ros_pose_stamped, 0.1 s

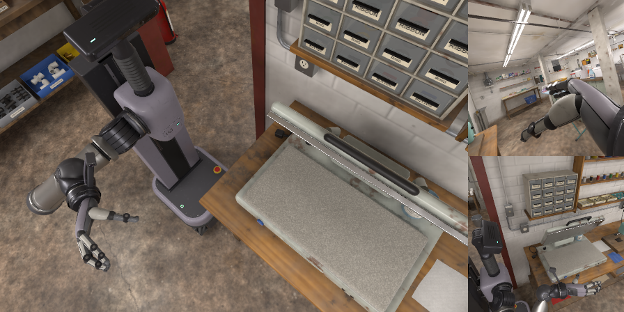R 458 -326 501, 91 33 -23, 40 -85 35, 81, tips 13 -10 103, 18 89 104, 3 90 105, -11 90 102. Camera 738 -230 1049, -37 29 -88, 74 67 -9
pose: {position: {x: 0.4576, y: -0.3261, z: 0.5006}, orientation: {x: 0.734, y: 0.276, z: 0.620, w: 0.006}}
gripper: {position: 0.0806}
thumb: {thumb_x: 0.0125, thumb_y: -0.0103, thumb_z: 0.1033}
index: {index_x: 0.0178, index_y: 0.0890, index_z: 0.1043}
middle: {middle_x: 0.0033, middle_y: 0.0896, middle_z: 0.1053}
ring: {ring_x: -0.0106, ring_y: 0.0899, ring_z: 0.1022}

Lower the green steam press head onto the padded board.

pose: {position: {x: 0.4575, y: -0.3263, z: 0.5263}, orientation: {x: 0.734, y: 0.276, z: 0.620, w: 0.006}}
